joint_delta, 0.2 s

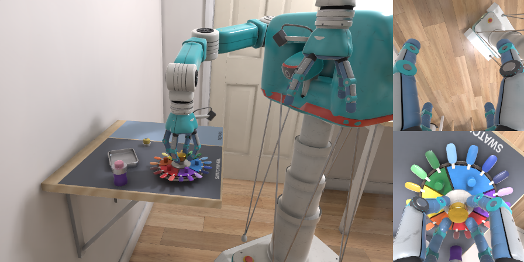R joints 86 10 -84 53 -90 77 -165, 522 5 56, 0 0 -100, 72 69 0, 36, tips 0 -25 123, 25 0 123, 0 24 123, -25 0 123. L joints 79 71 -51 132 -72 99 -10, 323 238 264, -1 -1 -100, 0 -100 1, 126, tips 0 73 123, 73 0 123, 0 -73 123, -73 0 123. Torso joints 444. Base. Camera 750 584 383, -39 -84 -38, -91 41 3

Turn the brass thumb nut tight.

R500497500495500500503495t500505500i495500500m500496500r504500500 B500500500
